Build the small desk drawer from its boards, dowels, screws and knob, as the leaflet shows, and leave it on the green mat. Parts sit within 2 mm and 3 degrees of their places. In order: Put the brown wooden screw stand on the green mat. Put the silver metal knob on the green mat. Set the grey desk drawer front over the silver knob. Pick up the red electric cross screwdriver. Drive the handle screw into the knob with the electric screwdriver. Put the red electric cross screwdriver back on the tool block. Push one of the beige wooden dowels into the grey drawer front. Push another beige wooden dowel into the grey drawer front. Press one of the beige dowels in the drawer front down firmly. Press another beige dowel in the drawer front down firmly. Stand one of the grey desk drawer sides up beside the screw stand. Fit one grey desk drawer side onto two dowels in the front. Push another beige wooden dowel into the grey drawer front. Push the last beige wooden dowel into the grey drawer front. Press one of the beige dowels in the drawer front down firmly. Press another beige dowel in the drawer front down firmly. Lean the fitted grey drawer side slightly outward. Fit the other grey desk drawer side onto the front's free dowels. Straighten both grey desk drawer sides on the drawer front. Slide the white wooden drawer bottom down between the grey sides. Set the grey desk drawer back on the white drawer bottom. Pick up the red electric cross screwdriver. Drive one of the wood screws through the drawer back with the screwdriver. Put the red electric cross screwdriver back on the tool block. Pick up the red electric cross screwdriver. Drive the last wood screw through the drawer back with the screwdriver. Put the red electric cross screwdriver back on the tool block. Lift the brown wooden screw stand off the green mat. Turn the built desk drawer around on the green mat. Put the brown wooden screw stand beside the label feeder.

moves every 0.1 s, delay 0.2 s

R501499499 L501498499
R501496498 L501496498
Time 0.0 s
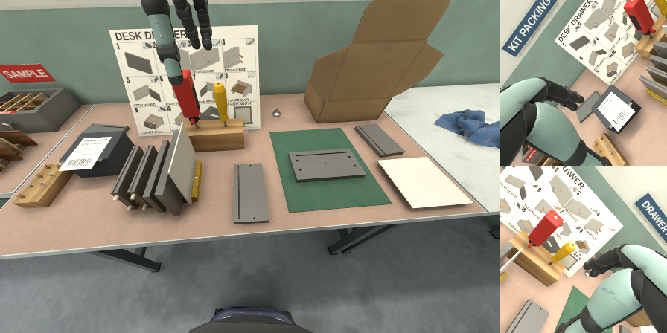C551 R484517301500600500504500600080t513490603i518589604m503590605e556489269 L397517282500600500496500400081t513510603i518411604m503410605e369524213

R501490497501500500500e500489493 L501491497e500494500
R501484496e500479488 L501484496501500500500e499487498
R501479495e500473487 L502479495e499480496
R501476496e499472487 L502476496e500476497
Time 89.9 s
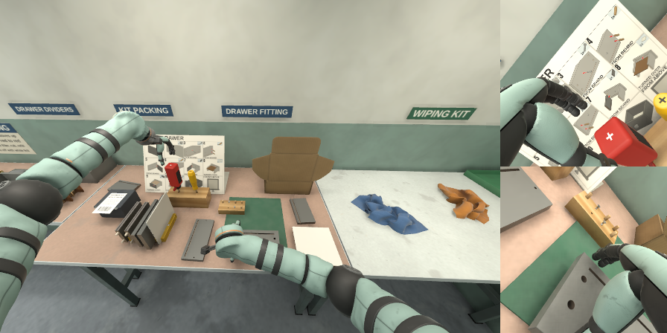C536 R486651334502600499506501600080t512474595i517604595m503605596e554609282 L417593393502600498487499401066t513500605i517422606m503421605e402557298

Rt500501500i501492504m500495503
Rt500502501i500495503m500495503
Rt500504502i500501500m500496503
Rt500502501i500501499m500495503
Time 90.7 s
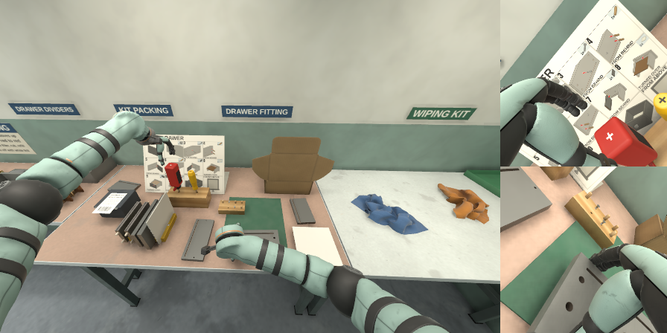C536 R486650334502600499506501600080t512480598i518595601m503593604e555609282 L417593393502600498487499401066t513500605i517422606m503421605e402557298

Rt500526506i499482504m500491501
hold
Rm500491501
Rm500490501
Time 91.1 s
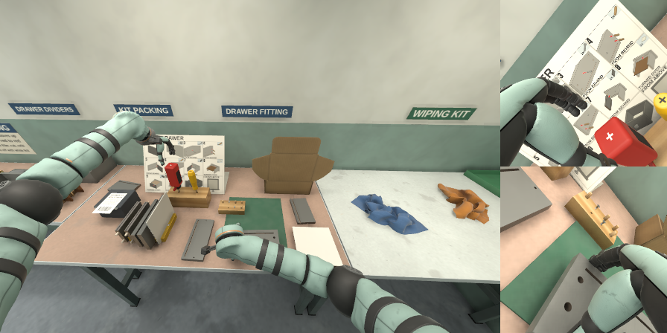C536 R486650334502600499506501600080t513483600i518593602m504592604e555609282 L417593393502600498487499401066t513500605i517422606m503421605e402557298

Rt499522505
hold
Lt500501500i500498500m500505499
Lt500505500i498495500m500520493
Lt500508499i497492499m501537475
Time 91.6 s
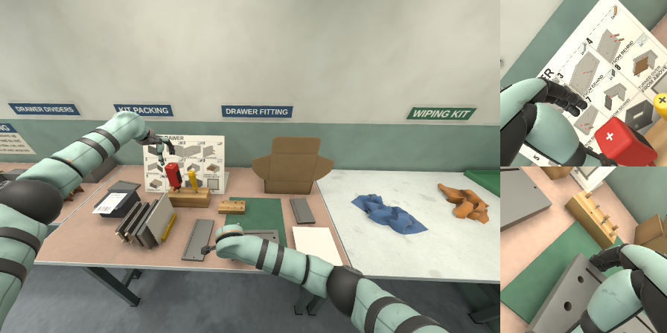C536 R486650334502600499506501600080t513483600i518592602m503592604e554609282 L417593393502600498487499401066t513500605i517421606m503422605e402557298

Lt500509498i496492498m502534462
Lm502520466
hold
Rt498522505
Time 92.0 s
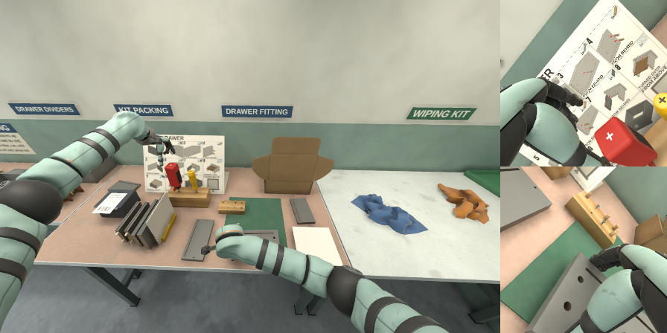C536 R486650334502600499506501600080t513484600i518592602m503592604e554609282 L417593393502600498487499401059t513508604i514412604m505461574e402557298

Lm500500498
hold
R501499499501499500500 L503499498500501500500t500492502i500502501
R502498497501495500500 L512502496500504500500t500486502i500508502
R502498494500491501500t497522504i500483504e512496505 L523505493500508500500t500484501i500511501
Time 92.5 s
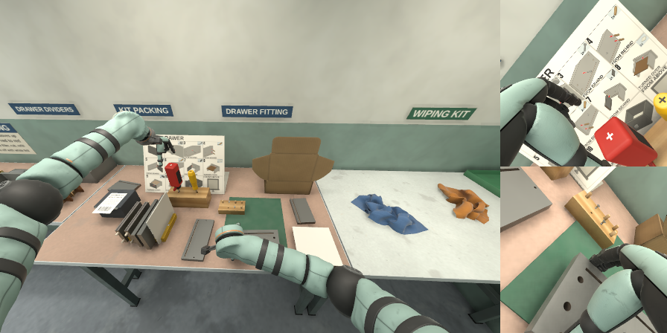C536 R486650334502600499506501600080t513483601i518592602m503592604e554609282 L417593393502600498487499401061t512510603i513411604m505463562e402557298

R502499491500487501500e517495506 L534508491500512500500t500488500i500511500
R503498490501484501500 L542511489500515500500t500490500i500511500e504507502
R504498489500482501500 L545512488501517500500t500488500i500512500
R504499489500482501500 L545512487501517500500t500486500i500513500
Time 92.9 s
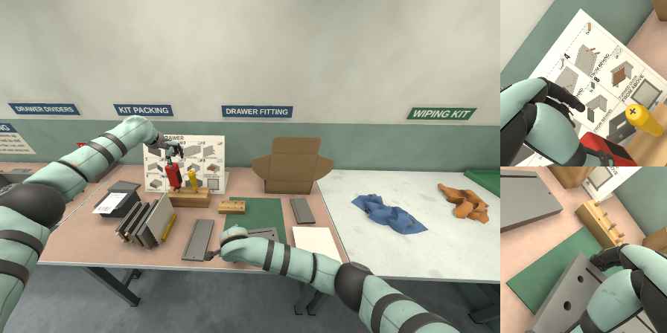C536 R487650331501600500490500600080t513484601i518592602m504593603e559608284 L429597390502600498473499404037t513493605i513424605m505463562e402559298

R504499489500482500500t496520504i500482505m500488502 L545514487500517500500i499512500
R505499490500482500500 L544516488500517500500t500498500i499506500
R506499490500482500500 L542520489500516500500t501490497i501512497m500500499
R507499490500482500500 L539525490500514500500t500499500i500503500m499500500
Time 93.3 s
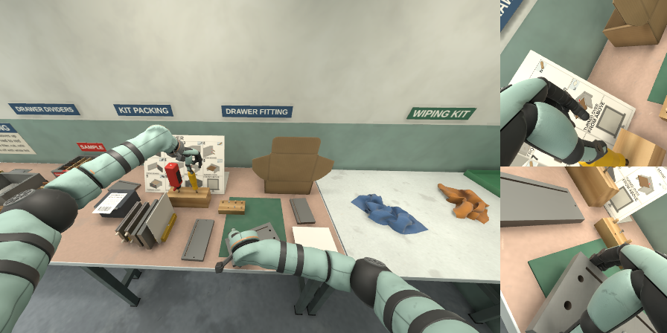C536 R488650327500600500464500593080t513484601i519593602m504593603e568606285 L448604385501600499449499414016t513480605i513439605m505463562e405564299

R507499491500482500500 L537529490500513500500t500495499i501506499m499500500
R508499492500482500500 L535531490500513500500t502481493i503519493m500500498
R509499492500482500500t499519504e517485506 L534531490501513500500t500499500i500501500m500500501
R509499492500482500500 L534531491501513500500t501489497i501510497m501500499
